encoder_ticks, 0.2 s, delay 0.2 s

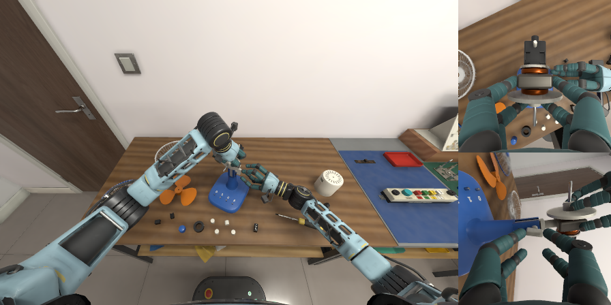R joints 7 34 -32 90 -41 35 77, 508 -73 154, 51 86 0, 10 -5 99, 25, tips 19 -21 131, 19 21 131, -19 21 131, -19 -20 131. L joints 48 11 -49 101 35 -101 120, 512 -7 241, 36 -19 -91, -47 -88 0, 46, tips 19 31 130, 19 -31 131, -19 -16 128, -19 17 128. Torso joints 782. Base. Head 0 47. Camera 134 -2 681, 68 0 -73, 0 -100 0
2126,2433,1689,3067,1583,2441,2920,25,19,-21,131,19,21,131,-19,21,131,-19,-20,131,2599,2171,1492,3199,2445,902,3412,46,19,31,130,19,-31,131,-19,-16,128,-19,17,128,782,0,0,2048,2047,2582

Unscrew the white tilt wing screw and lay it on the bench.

2218,2519,1532,3069,1757,2389,3511,25,19,-21,131,19,21,131,-19,20,131,-19,-20,131,2598,2174,1494,3204,2444,902,3412,31,19,8,123,17,4,117,-21,0,121,-21,2,122,781,0,0,2048,2047,2582
